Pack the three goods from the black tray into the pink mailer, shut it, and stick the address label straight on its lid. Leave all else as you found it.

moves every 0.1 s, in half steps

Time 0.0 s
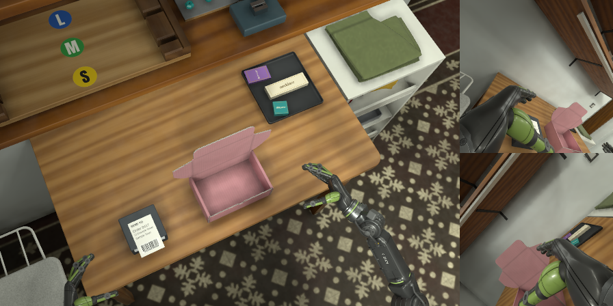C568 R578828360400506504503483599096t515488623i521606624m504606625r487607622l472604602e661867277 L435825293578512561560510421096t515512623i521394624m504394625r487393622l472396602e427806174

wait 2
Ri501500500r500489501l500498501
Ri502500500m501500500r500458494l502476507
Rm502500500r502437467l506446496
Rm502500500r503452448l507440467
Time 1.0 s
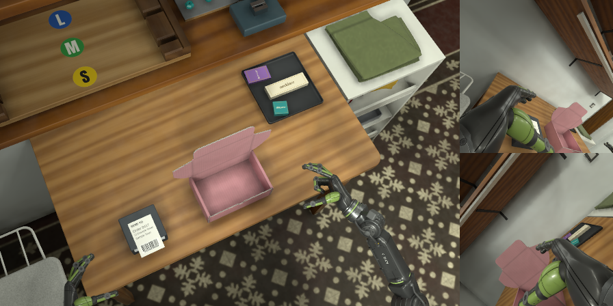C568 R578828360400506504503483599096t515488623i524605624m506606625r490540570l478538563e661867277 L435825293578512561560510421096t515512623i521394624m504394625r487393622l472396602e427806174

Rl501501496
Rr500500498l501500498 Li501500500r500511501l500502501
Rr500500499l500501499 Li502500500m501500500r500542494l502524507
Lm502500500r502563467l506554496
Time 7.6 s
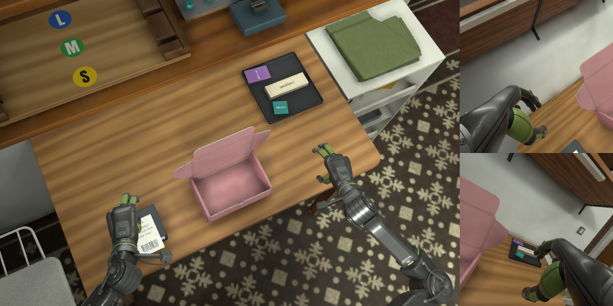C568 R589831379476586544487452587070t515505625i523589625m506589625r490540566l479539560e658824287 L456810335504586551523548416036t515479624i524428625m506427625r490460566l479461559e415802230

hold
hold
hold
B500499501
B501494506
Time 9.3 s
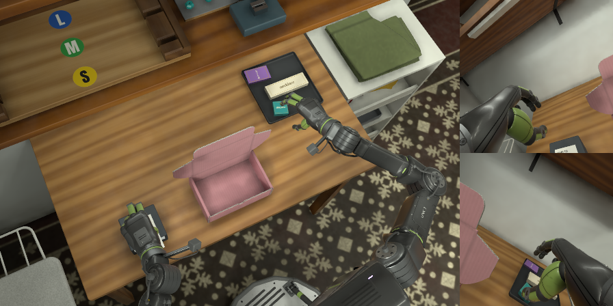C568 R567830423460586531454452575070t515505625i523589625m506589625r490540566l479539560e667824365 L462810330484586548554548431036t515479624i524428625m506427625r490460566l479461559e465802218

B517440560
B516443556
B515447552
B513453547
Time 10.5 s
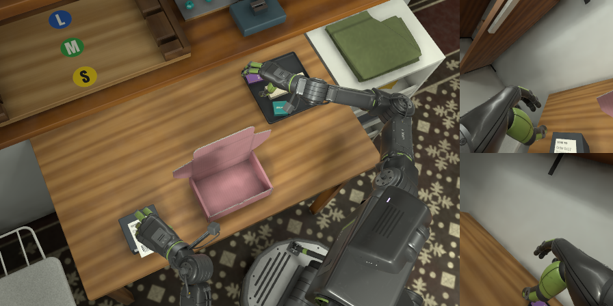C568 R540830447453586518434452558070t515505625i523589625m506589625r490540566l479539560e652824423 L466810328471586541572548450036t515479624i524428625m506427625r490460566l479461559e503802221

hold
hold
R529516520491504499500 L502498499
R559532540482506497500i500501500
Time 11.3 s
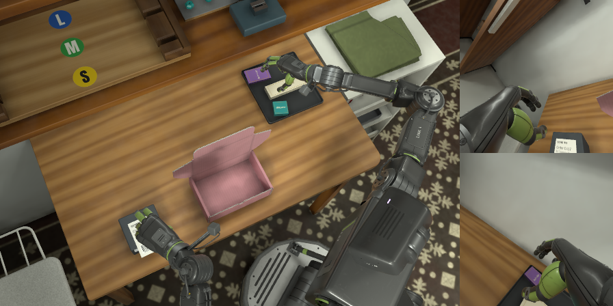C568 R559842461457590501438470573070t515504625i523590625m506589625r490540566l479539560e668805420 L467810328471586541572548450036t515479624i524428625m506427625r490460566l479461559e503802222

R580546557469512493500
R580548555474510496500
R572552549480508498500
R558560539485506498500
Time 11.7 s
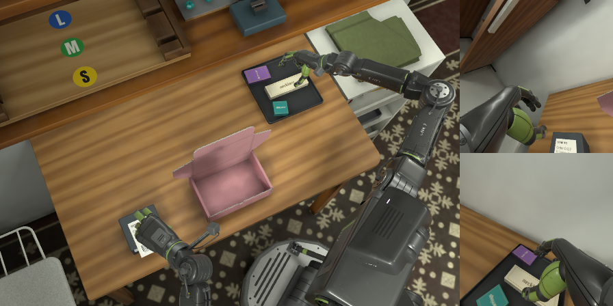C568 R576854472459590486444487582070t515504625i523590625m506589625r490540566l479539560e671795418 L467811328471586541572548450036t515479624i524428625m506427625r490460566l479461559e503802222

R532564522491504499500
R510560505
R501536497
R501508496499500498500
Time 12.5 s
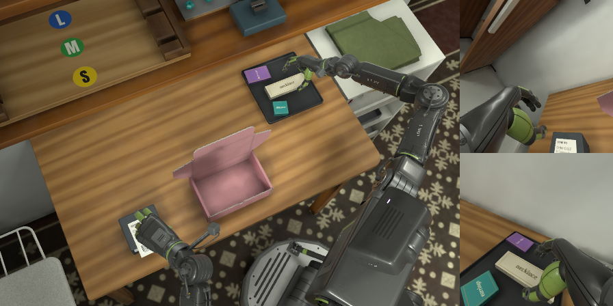C568 R580866475460590483445492583071t515504625i523590625m506589625r490540566l479539560e670802419 L467810328471586541572548450036t515479624i524428625m506427625r490460566l479461559e503802222

R484524495500502500500t500501500i500499500m500499500r501500500l499500500
R485528492t500505500i500497500m500497500l500500499
R489528493t500498500i501500500m500501500r500500501l500500501
R494528494t500504500i500497500m500498500r499500499l501500500
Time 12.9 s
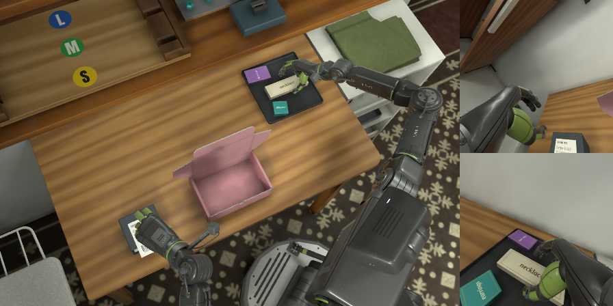C568 R577872475460590483446492584066t515507625i524587625m506587625r491540566l479539559e668809420 L466811328471586541572548450036t515479624i524428625m506427625r490460566l479461559e503802222

R496524495t500499500i500501500m500501500r499500500
R499514496
Ri500500499m500499500
Rt499503500i500497500m500497500
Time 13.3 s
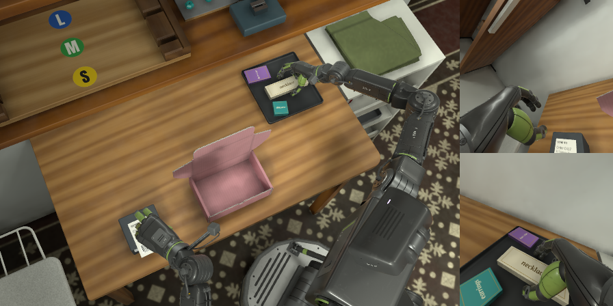C568 R576875475460590483446492584066t516507625i524588625m506587625r490540566l479539559e667812420 L467810328471586541572548450036t515479624i524428625m506427625r490460566l479461559e503802222

Rt499510499i500494500m500494499r500500497l500500498
Rt500517499i499491500m500491499
Rt499500500i500501500m500501500r500500501l500500501
R499504498t498494500
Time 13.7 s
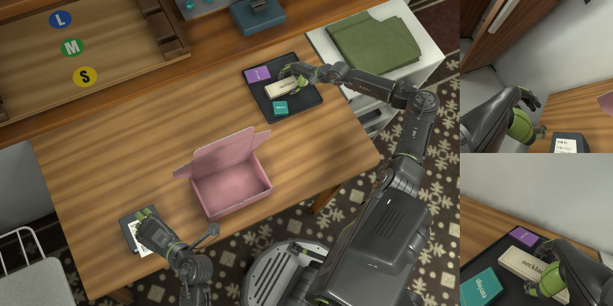C568 R576875474460590483446492584050t517516624i523581625m506580625r490540564l479539558e667812420 L467810328471586541572548450036t515479624i524428625m506427625r490460566l479461559e503802222

Rt497490500
Rt498503500i500488500m500489500
Rt498504500i500488500
Ri500494500m500494500
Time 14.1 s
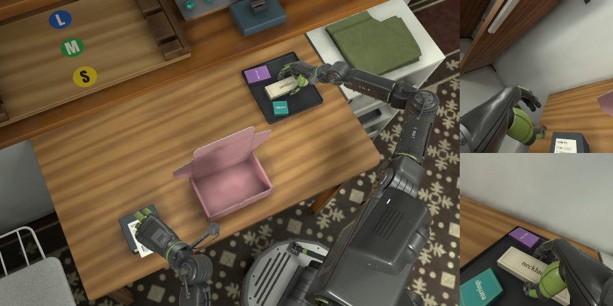C568 R576875474460590483446492584048t517513625i524577626m506576625r490540566l478539560e667812420 L467810328471586541572548450036t515479624i524428625m506427625r490460566l479461559e503802222

Rt498501500
Rt499507499i500496499m500498499r500500499l500500499
Rt499514498i499492499m500494498r500500497l501500497
Rt499518497i499491498m500493498
Ri499491499r500500497l501501497
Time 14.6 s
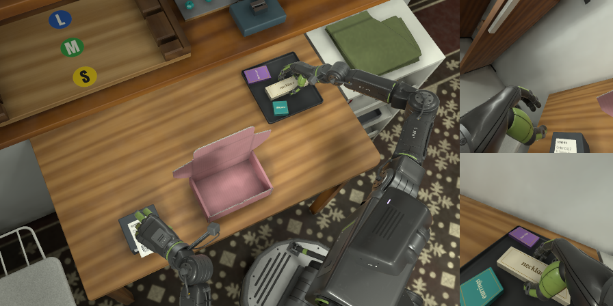C568 R576875474460590483446492584046t517515624i524576625m506574625r490540564l479539557e667812420 L467810328471586541572548450036t515479624i524428625m506427625r490460566l479461559e503802222

R502498499t499518498i499490499m500492499r500500497
R502492499l501500498
R500478500t499518497r500500497l500500498
R499464498t501518497l500500498
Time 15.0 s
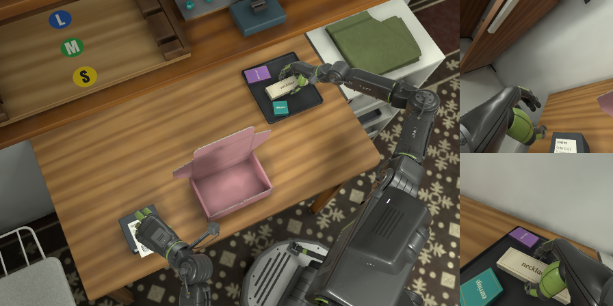C568 R576874474460590483446492584045t515515625i524576626m506574625r490540560l479540555e667811420 L466811328471586541572548450036t515479624i524428625m506427625r490460566l479461559e503802222

R501454497r500501497l500500498
R501452497
R501460497t502518497r500501498l500501498
hold
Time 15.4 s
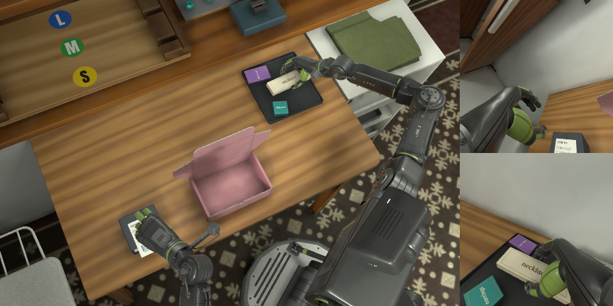C568 R576865474460590483446492584045t515515625i524576626m506574625r490541558l478540552e669805420 L467810328471586541572548450036t515479624i524428625m506427625r490460566l479461559e503802222

hold
Rt502518497r500501499l500501499
hold
R495472489
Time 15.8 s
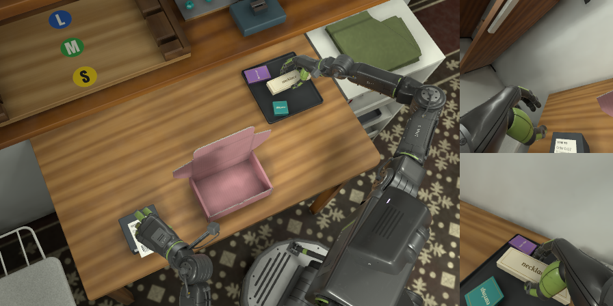C568 R576865474460590483446492584045t516515625i524576626m506574625r490542556l478542551e669805420 L467810328471586541572548450036t515479624i524428625m506427625r490460566l479461559e503802222

R486430475t502518497i499490498r499502499
R478400463501502502500
R472394450
R468396443
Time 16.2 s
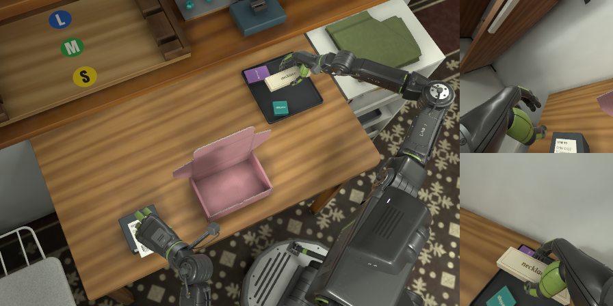C568 R572847467459590483446491584045t517515625i524576625m506574625r489543555l478542551e671796418 L467810328471586541572548450036t515479624i524428625m506427625r490460566l479461559e503802222

R466398439
R464400438499500503500
R463404436
R464408432498500501500
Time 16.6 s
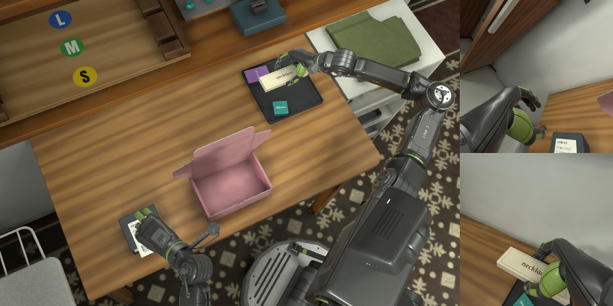C568 R564826454459589483447491584045t517515625i524576625m506574625r489543555l478542551e669800420 L466810328471586541572548450036t515479624i524428625m506427625r490460566l479461559e503802222

R464412425498502501500
R461416416
R461424407
R463432401
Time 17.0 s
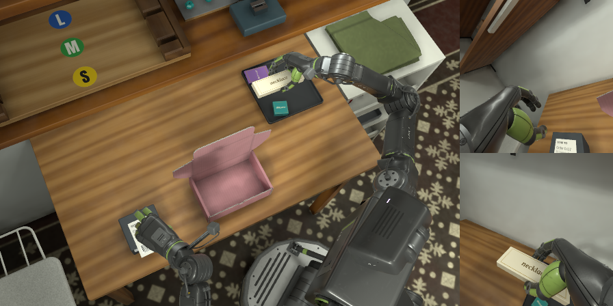C568 R556808437458589483448492585045t517515625i524576625m506574625r489543555l478542551e651814425 L466811328471586541572548450036t515479624i524428625m506427625r490460566l479461559e503802222

R465444396498500501500
R468456391
R469466386501500502500e423462507
R472478383e443440505
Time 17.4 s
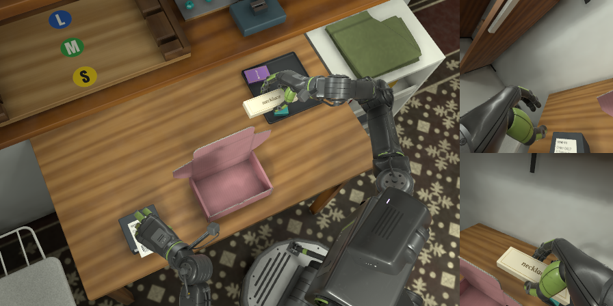C568 R548799413457589483448491585045t517515625i524576625m506574625r489543555l478542551e631810428 L466811328471586541572548450036t515479624i524428625m506427625r490460566l479461559e503802222

R476488384e446432502
R475500384e444432496
R469514386e439432492
R465532396e439438485
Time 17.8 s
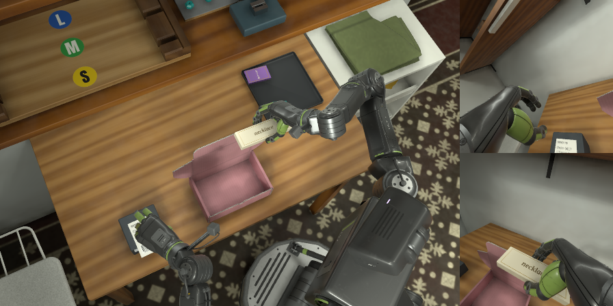C568 R542799389457589483448491585045t517515625i524576625m506574625r489543555l478542551e618795427 L466810328471586542572549450036t515479624i524428625m506427625r490460566l479461559e503802222

R463558409498500501500e436466482
R462578432e444486482
R464594457e457516488
R466604479
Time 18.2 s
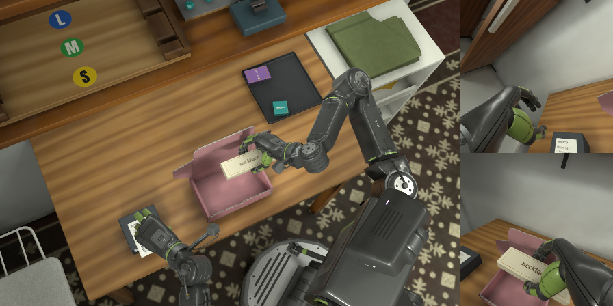C568 R533816373457589483449492585045t517515625i524576625m506574625r489543555l478542551e605791424 L466811328471586541572548450036t515479624i524428625m506427625r490460566l479461559e503802222

R469612495t503518497
R471610503
R476604503
R480594504501500502500
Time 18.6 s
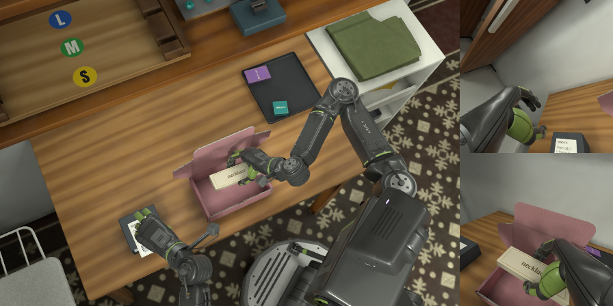C568 R526840373457589483449492585045t518515625i524576625m506574625r489543555l478542551e602805423 L466811328471586541572548450036t515479624i524428625m506427625r490460566l479461559e503802222

R487582504
R494556502
R500524500t500519497
hold
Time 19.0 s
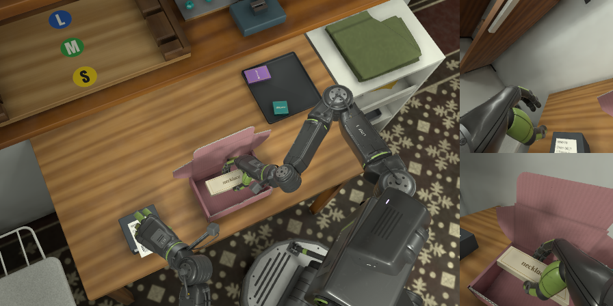C568 R523853373457589483449492585045t518515625i524576625m506574625r489543555l478542551e601812422 L466811328471586541572548450036t515479624i524428625m506427625r490460566l479461559e503802222

hold
hold
hold
R501498504
hold
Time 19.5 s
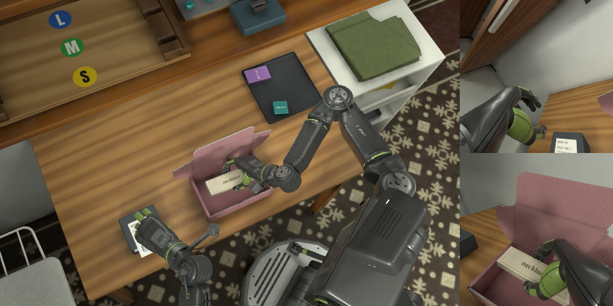C568 R523853373457589483449492585045t517515625i524576625m506574625r489543555l478542551e602812422 L466811328471586541572548450036t515479624i524428625m506427625r490460566l479461559e503802222

hold
hold
R505532494500498500500
R503568491
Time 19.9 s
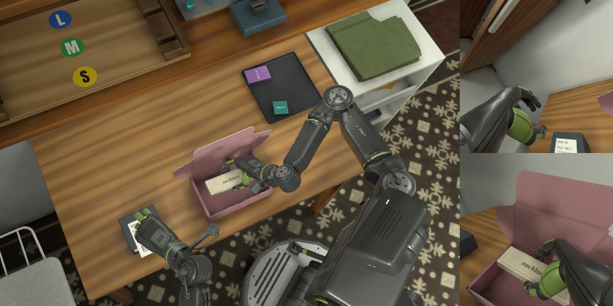C568 R523856373457589483448492585045t517515625i524576625m506574625r489543555l478542551e602814422 L466810328471586542572548450036t515479624i524428625m506427625r490460566l479461559e503802222

R504586492
R504584499
R504566499e500524494
R502544499t500514498i500493499m499495498e484486497
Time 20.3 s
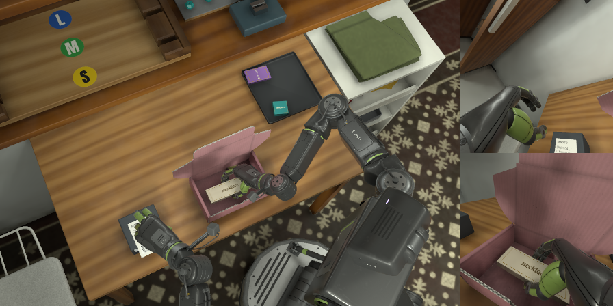C568 R524874372457589482448492585045t517515625i524576625m506574625r489543555l478542551e602822420 L466811328471586541572548450036t515479624i524428625m506427625r490460566l479461559e503802222

R500520500t500505500i500498500m500498500e483476499
Rt500499500i500501500m500501500
Rt500497500i500503500m500503500
Rt500495500i500505500m500505500
